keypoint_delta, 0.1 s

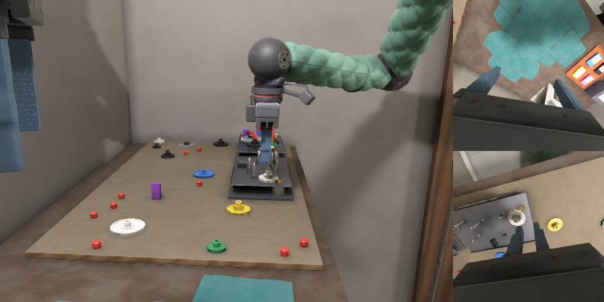R 87 239 846, -1 100 0, -8 0 -100, 22. L -149 59 274, 0 100 0, 34 0 -94, 110. Base. Camera 1153, 0 26 97, 100 0 0

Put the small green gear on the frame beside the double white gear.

R477501452501500499501500499 L499501500501499500501499500 B500500500
